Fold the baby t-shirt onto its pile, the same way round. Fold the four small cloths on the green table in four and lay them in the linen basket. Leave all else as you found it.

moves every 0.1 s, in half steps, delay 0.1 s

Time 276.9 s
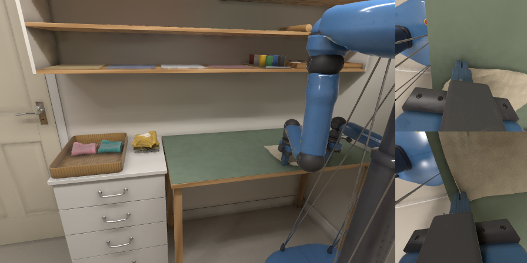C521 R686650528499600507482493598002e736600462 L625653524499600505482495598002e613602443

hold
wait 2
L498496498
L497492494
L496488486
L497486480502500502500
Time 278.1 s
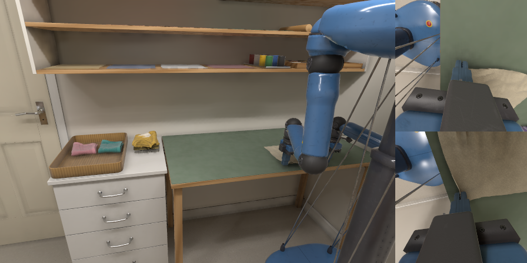C521 R686650528499600507482493598002e736600462 L624650519499600507482493598002e612601437

hold
hold
hold
R499494506502500502500 L499494506504500501500
R498486514504500501500 L498486514506500501500
R497478523508500501500 L497480523508500501500
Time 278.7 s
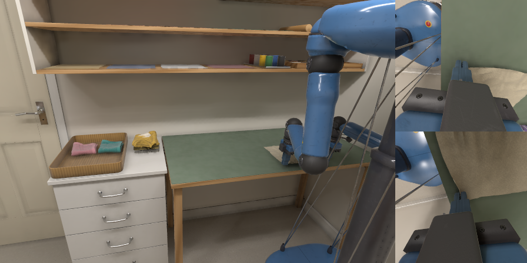C521 R686649530498600509481491598002e736600462 L623648519498600509482491598002e612601436

R496474531510502501500 L496474529508500503500
R497474535510502503500 L495472533510500503500
R497474533510500503500 L495474533510500503500
R495472533508500503500 L497474533508500503500
R495474533508500501500 L497474533508500501500
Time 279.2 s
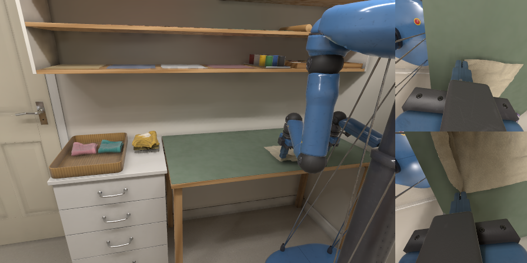C521 R685642538497598517482482597002e733601464 L622642527497598517482483597002e613601440

R497474535508500501500 L497474533508502501500
R495474535506500501500 L495474533506502501500
R495474535504502501500 L495476533504500501500
R495476537506502501500 L497476535506500501500
R495480537 L497478537
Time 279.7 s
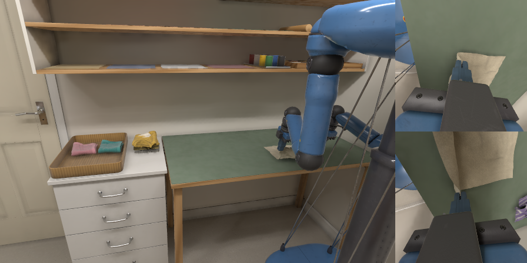C521 R684634549495597524484476596002e728603471 L621634538496597524483476596002e614603449

R495482537502500500500 L495480537502500502500
R495482539 L493484539
R496484541 L493486539
R494490541498500500500 L495488539496502499500
R494494541494502499500 L495494539494502499500
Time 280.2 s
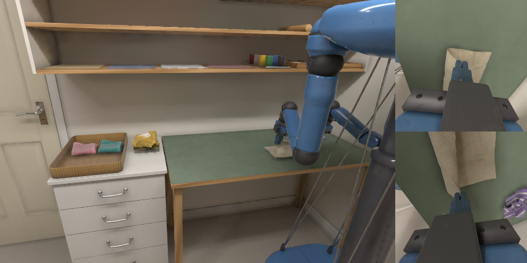C521 R683630560495597524483476596002e721603481 L620630548496597524484476596002e616603461

R495506539488502498500 L495506539490500497500
R495516537483500496500 L495516537483500496500
R495522535481500497500 L495522535479500497500
R495524535481502497500 L497524535479500497500
R495526535479500495500 L497526533479502495500
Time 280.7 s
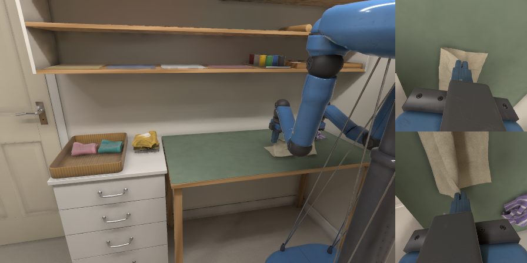C521 R681635570498600508484491598002e714602496 L619635559498600508484492598002e617601479

R497526533477500495500 L496526531477502495500
R496526531477500495500 L496526531477500495500
R496528531475500495500 L496528531477500495500
R497528533475502495500 L496528531475500495500
R497526533475502495500 L496526531475500495500
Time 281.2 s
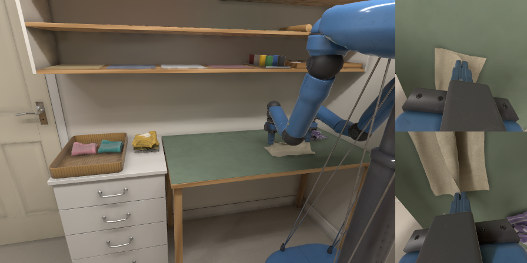C521 R681642578502599487484513598002e709597511 L618642567502599487484513598002e616597493

R496524529477500495500 L496522527477500495500
R497520525479500495500 L497520523479500495500
R496514517485500496500 L498514516485500496500
R497510510490500497500 L497508510490500497500
L499504504
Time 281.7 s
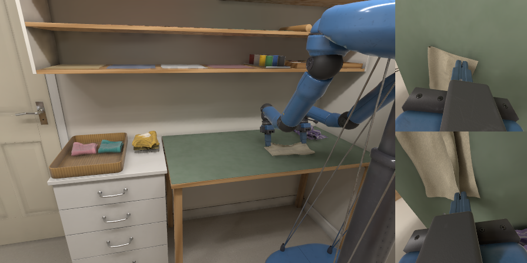C521 R680648585506595468486533593002e704588528 L617647573506594468485533593002e615587512

hold
hold
hold
hold
hold
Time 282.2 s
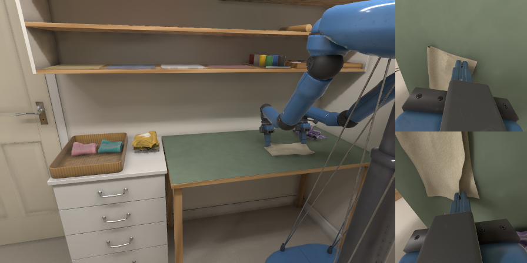C521 R680648586506594467486534593002e703587530 L617648574506594467485534593002e615585514

hold
hold
R499504508492500499500 L499504504492500499500
R496510515483500496500 L497510508483502496500
R495512519481500497500 L498512512481502497500
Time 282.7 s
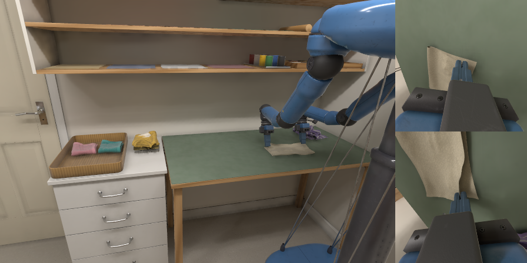C521 R679649587507592461486540591002e701582536 L617649574507592461486540591002e614581519

R496510517483500496500 L497510510483500496500
hold
hold
R501498496500500500500
hold
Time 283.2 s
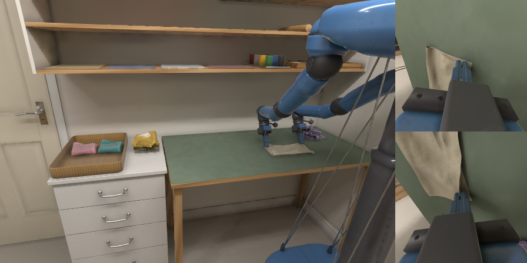C521 R679650589509588454487547587002e699573545 L617650576509588454487547588002e614573527

hold
R500502500
hold
L500500502
hold
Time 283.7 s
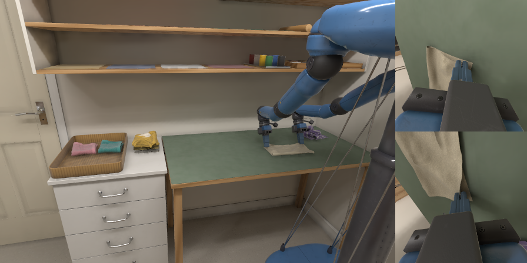C521 R679651589509588454487547587002e699573545 L617650576509588454487547588002e614573527

hold
hold
hold
R500498500500500500509 L500500500498500500509
R500498500500500500516 L500498500500500500516
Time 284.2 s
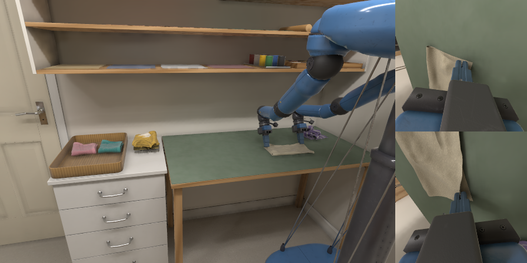C521 R679650589509588454487547587002e699573544 L617650576508588454487547587002e614572528

R500498500
R500496500 L500498498
hold
hold
R499500504508500503500 L501500504508500501500
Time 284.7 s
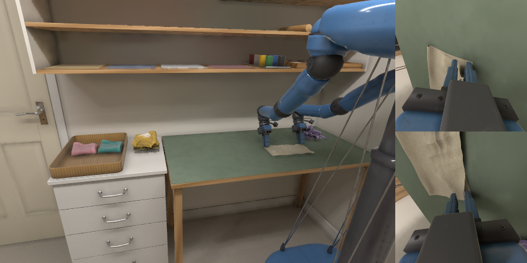C521 R679650589509588454487547587018e699573544 L617650576509589454487546588018e614573527

R497500510519500503500 L499500510517500504500
R499498510521500503500 L497498510521500505500
R497496510521500505500 L498494512523500505500
R498494514521500505500 L498494514521500503500
R499488518521500505500 L497488519521500503500
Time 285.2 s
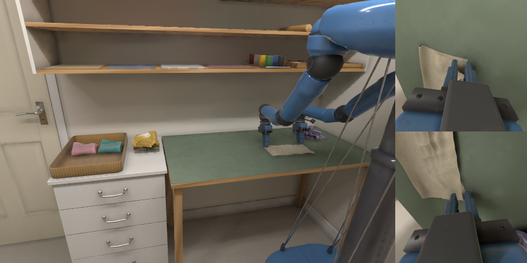C521 R678649593505596472486529595018e702583535 L616649580506596472486529595018e615582517

R497474523521500505500 L497474523521500505500
R495460523521500503500 L497460523521500505500
R495456521521500503500 L497456521521500505500
R496462517521500503500 L496462517519500503500
R499476508512500502500 L497478508512500502500
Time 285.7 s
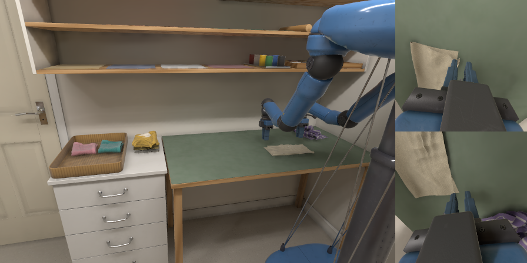C521 R677639599502600492485508598018e704588529 L615639586502600491485509598018e615587511

L498492502
hold
L500500502
hold
hold
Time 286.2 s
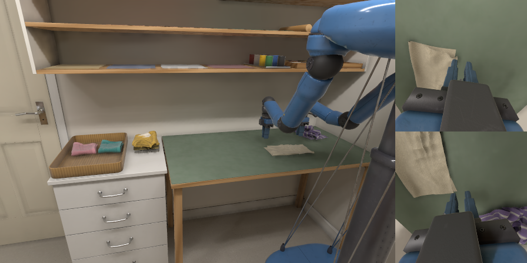C521 R677639599501600493485507599018e704588528 L615639586501600493485507599018e615588510

hold
L502498498
hold
L500500498
hold
hold
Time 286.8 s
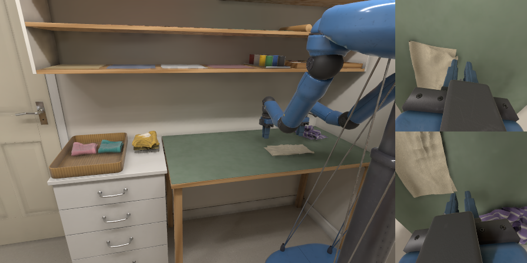C521 R677639599501600493485507599018e704588528 L615638586501600493485507599018e615588510

R508494501502506502500 L506496499500506500500
R519490503504514501503 L516492498502514500503
R529486506504522501500 L525488494502522500500
R537484507506526501500 L531488494502528500504
R539482505508528501500 L533488493504530499500
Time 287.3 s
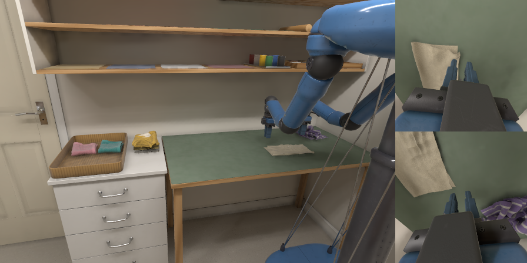C521 R683636600499600497500503600021e707590526 L620636585500600495501505600022e617589509

R537482505508528501500 L533488493504530499500
R535484507506528501500 L535490493504528499500
R537486507506528501500 L536492495504528499503
R535486507506528503500 L538494495502530500500
R535488507506528503503 L540494494502530500500
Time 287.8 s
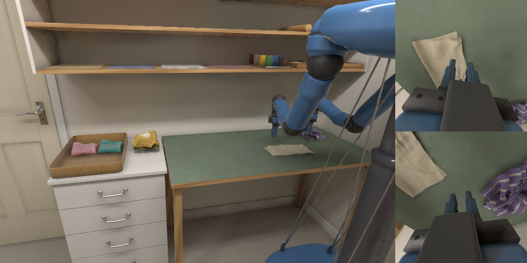C521 R693632602498600504524497597021e711592524 L629634583500600498526502597025e620590506

R533490507506528501500 L540496494502530500500
R533490505506528501504 L540500494502530500500
R531492506504528501500 L542500496500528500500
R531492506502530502500 L544500496500528502503
R531492508501530504500 L544502498500530502500
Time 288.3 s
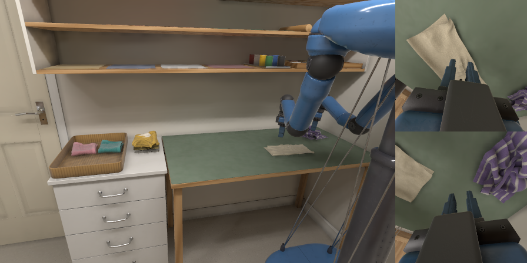C521 R703629604498600510553493585025e715593522 L642633582499600500555501584025e626590505

R533494507501528504500 L546504498498530500500
R531494506501528504500 L548502497498530500500
R529494506501530504503 L548504497498530502500
R529494506501530504500 L548506497498530502500
R529494506502528502500 L550506497498528500500
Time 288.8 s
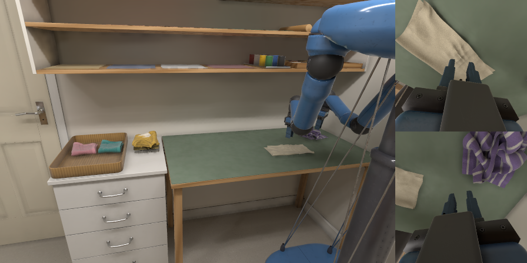C521 R712627605497599511575495566028e718593523 L655635581497600499577503564028e632588507

R527494506502528502500 L550506497500528500500
R529496506501530504500 L550506497500530502503
R527496506501530504500 L550508497498530502500
R527496506501528504500 L550510497498530500500
R527498506501528504503 L548516497500528500500
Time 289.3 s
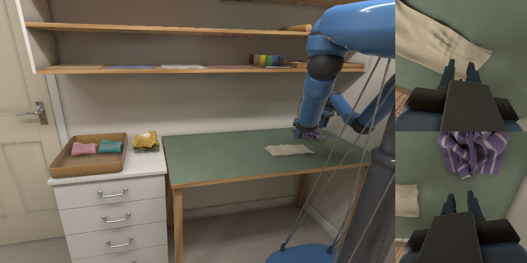C521 R719626607497599513590497543028e721593523 L669637580495600499592505540031e639585508

R525498507501528504500 L546522498498526502500
R523498505500526502500 L542526498498522502500
R519498503500522502500 L538528497500518500500
R512500502500518502500 L528526496500514500500
R508500501500512502500 L518516499500510500500
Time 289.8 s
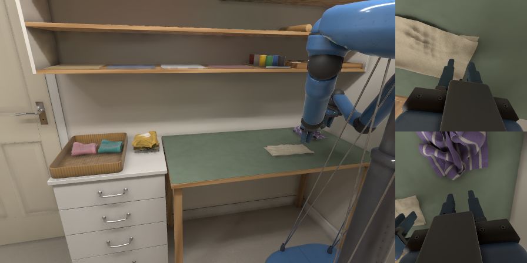C521 R725626608497599514597500522031e723592524 L679644579493600499597507522031e644583510

L510508499
R502498500 L504502499500502500500
hold
hold
L498510500
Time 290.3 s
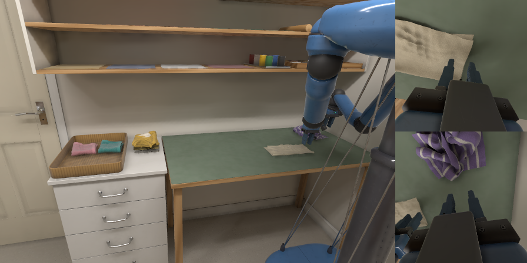C521 R726626608497599514598500519031e724592524 L681646579493600499598507518031e646581511

L498520500
L498520500
L500518500
L500516500
L500514500
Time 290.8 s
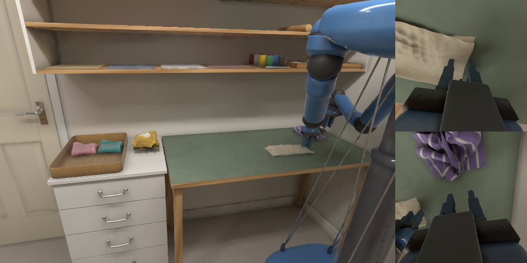C521 R726626608497599514598500519031e724592524 L681651579493600499598507518031e646581511

L500510500
L500508500
L500506500
hold
hold
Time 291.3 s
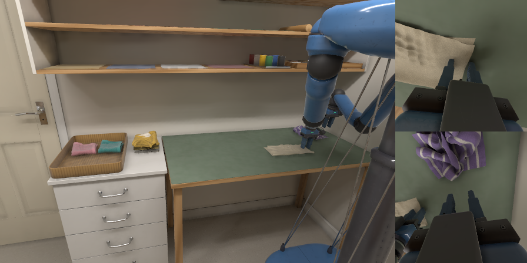C521 R726626608497599514598500519031e724592524 L681653579493600499598507518031e646580512

L500500498500500500496
hold
L500500498500500500492
L498500498
L496500499500500500497
L496500499
L496500499500500500496
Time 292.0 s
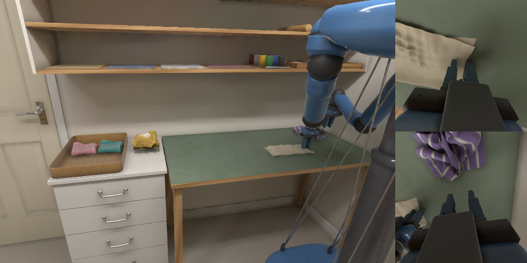C521 R726626608497599514598500519031e724592524 L680653579493600499598507518020e645581511

L494500499
L494500499500500500496
hold
L496500499500500500496
L496500499
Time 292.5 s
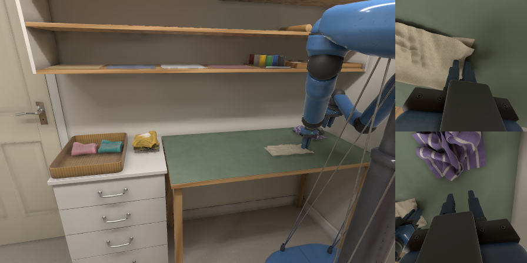C521 R726626608497599514598500519031e724592524 L679653579493600499598507518009e645582511

L494502499500500500497
L494502499
L494504499
hold
hold
L496504499498500502490
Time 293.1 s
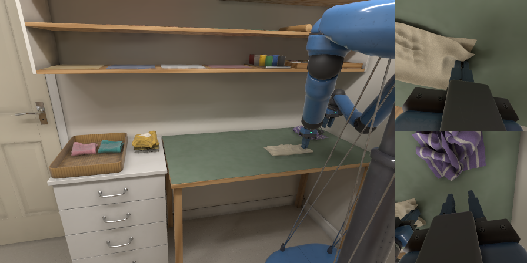C521 R726626608497599514598500519031e724592524 L679653579494600499598506518005e644582510

L494504499
L496508499500500500500
hold
hold
hold
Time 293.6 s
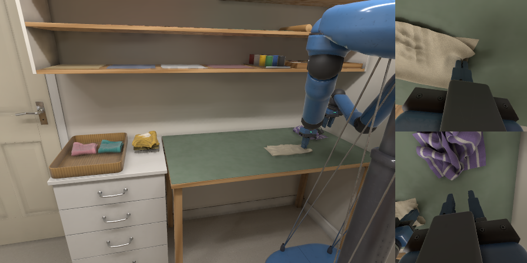C521 R726626608497599514598500519031e723592524 L678652578493600499598507518002e644582510

hold
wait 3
L494496501502500498500
L488482500
L486474498501500496500
L483470496
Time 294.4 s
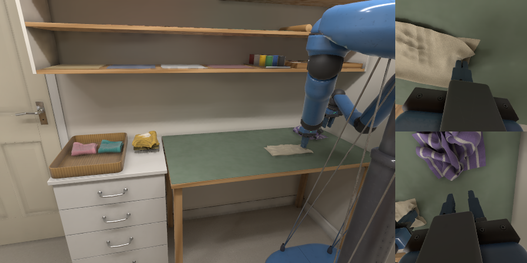C521 R726626608497599514598500519031e724592524 L677650578494600499598506518002e643584509

L481470495499500496500
L481472495499500496500
L479474495501500496500
L479474497501500496500
L477476495
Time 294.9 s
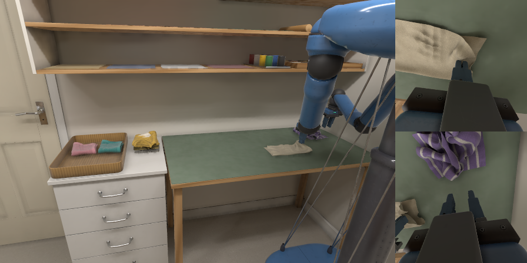C521 R726626608497599514598500519031e724592524 L671642577498600500598502518002e638587505

L477478497501500496500
L475478495503500495500
L475478493503500495500
L475480493505500495500
L473482496505500495500
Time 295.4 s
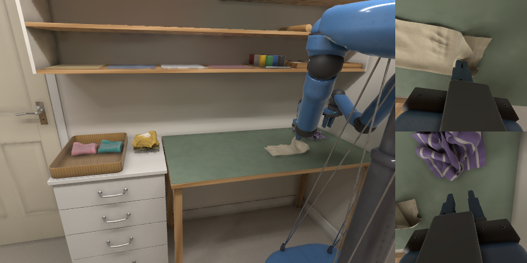C521 R726626608497599514598500519031e724592524 L665636576502600502598497518002e634591502

L471482496505500495500
L473484494
L485490496502500498500
hold
R500500500
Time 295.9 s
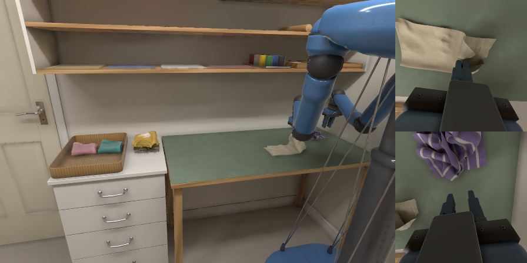C521 R726626608497599514598500519031e724592524 L658632575506600506598493518002e629593498

L500500500
hold
hold
L508504501500500502500
L516508502498500502500
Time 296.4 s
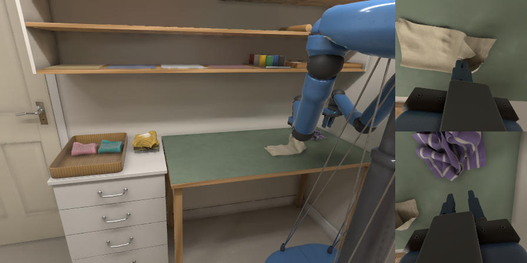C521 R726626608497599514598500519031e724592524 L659632575505600506598494518002e630593499

L523512505497500505500
L529516506495500505500
L531520506495500505500
L531522506495500505500
L529522506495500505500
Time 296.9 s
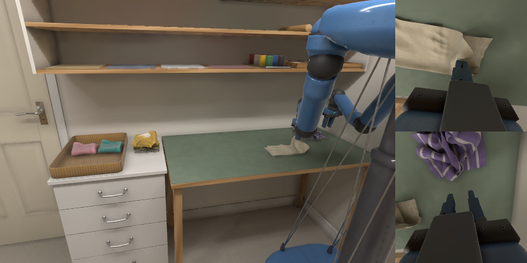C521 R726626608497599514598500519031e724592524 L667637577501600501598499518002e635590503

L527522504497500505500
L525524503499500506500
L523526505499500506500
L523528505499500506500
L523528503501500506500
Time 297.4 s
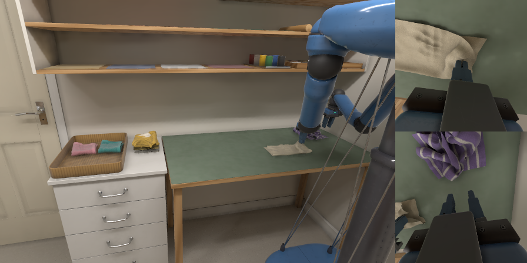C521 R726626608497599514598500519031e723592524 L674645578495600499598506518002e640585507

L521526503501500506500
L519522503499500506500
L512516502499500504500
L508510501500500502512
L504504499500500502500
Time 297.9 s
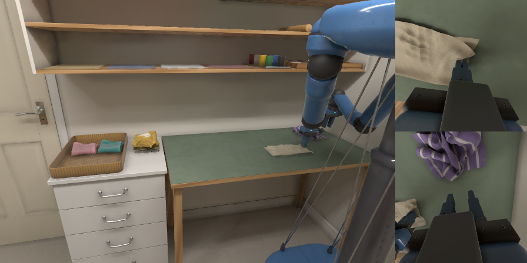C521 R726626608497599514598500519031e724592524 L678650578490599498598510518002e645582510

L502500500500500502528
L504498501
L504496501500500500540
L504496501500500500531
L506498501
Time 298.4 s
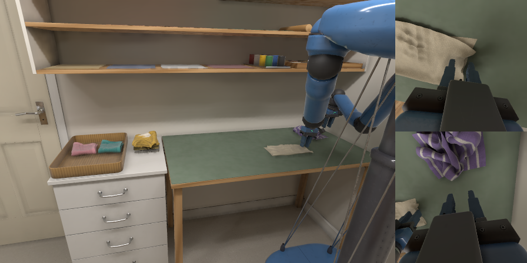C521 R726626608497599514598500519031e724592524 L679650579489599498598511518041e646581511

L504500499
hold
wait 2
L495506497
L491510495
L494510497
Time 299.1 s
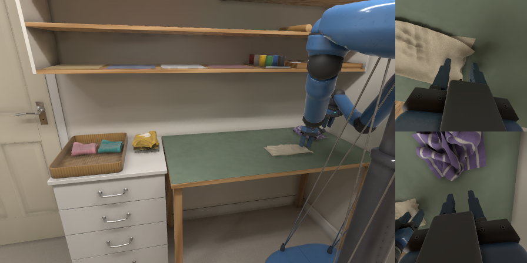C521 R726626608497599514598500519031e724592524 L679651578489599498598511518044e645581511

L498508500
L500506500
hold
hold
L500500498498500500494
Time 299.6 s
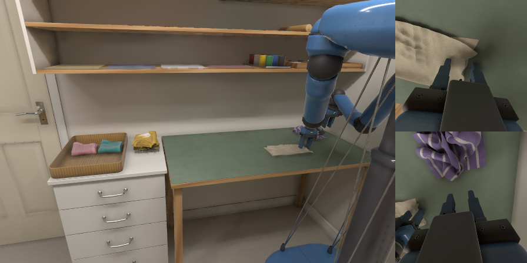C521 R726626608497599514598500519031e724592524 L678653578489599498598511518044e645581511

hold
L500500500
hold
L500500500502500502496
L498500500
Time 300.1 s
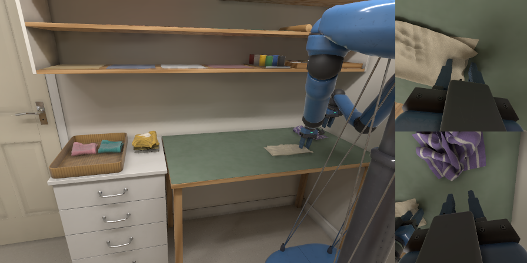C521 R726626608497599514598500519031e724592524 L678653578488599498598512518033e646581511

L496500499500500502496
L494498499498500502500
L496498499498500502496
L496500499499500504500
L496500499499500504495
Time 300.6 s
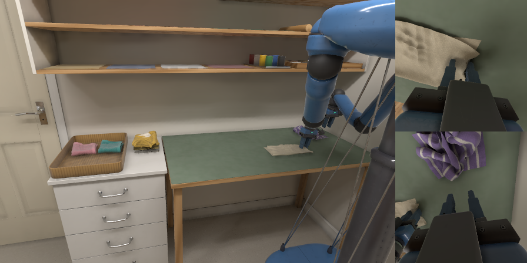C521 R726626608497599514598500519031e724592524 L677653578486599497597514518026e646580511

L496498499501500504500
L494500499501500504496
L494500499499500506500
L494500499499500506496
L496500499499500506500
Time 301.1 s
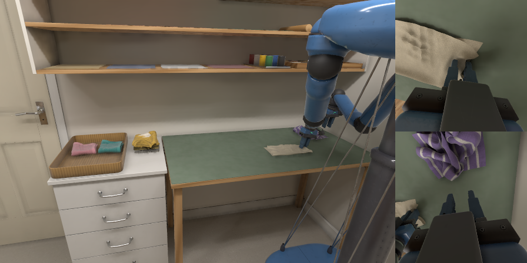C521 R726626608497599514598500519031e724592524 L676653578482598497597518518013e647580512

L495500497497500508496
L495498497497500508500
L496498499499500508497
L496498499
L496500499500500502503
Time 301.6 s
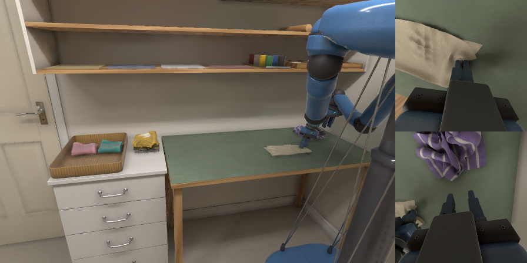C521 R726626608497599514598500519031e724592524 L675652578475597496595525518004e649577514

hold
hold
L500504500498500500495
L500502500
hold
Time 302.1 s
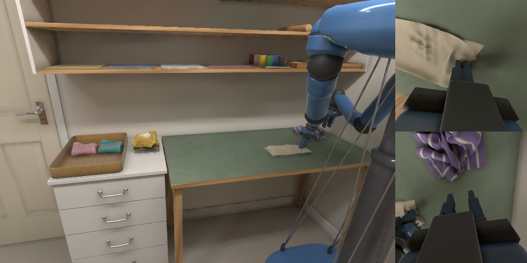C521 R726626608497599514598500519031e724592524 L674653577474596495595526518004e649577514

hold
hold
hold
hold
L502504500500500498500
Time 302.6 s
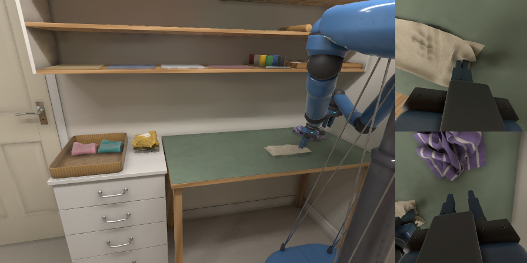C521 R726626608497599514598500519031e723592524 L674652578474596495595527518002e649577514

hold
hold
hold
hold
L498494498501500494500
L494482497502500488500
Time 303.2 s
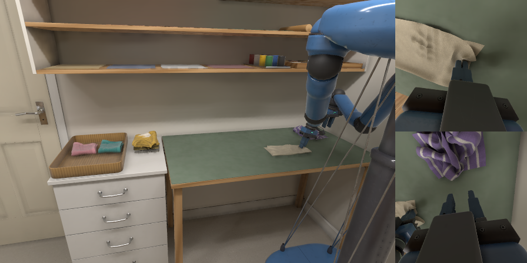C521 R726626608497599514598500519031e724592524 L674651577476597496595525518002e648578513

L489476495502500486500
L488476498502500488500
L488476498502500488500
L486476498503500490500
L485480496503500490500
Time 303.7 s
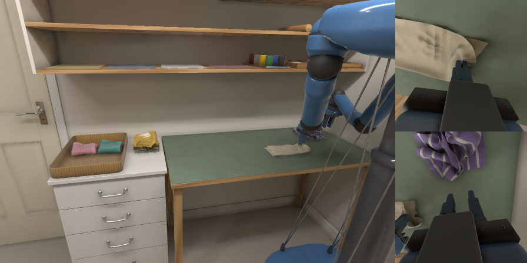C521 R726626608497599514598500519031e724592524 L670645577488599498598512519002e641585507

L485482496503500490500
L490488499
L496496499500500498500
hold
hold
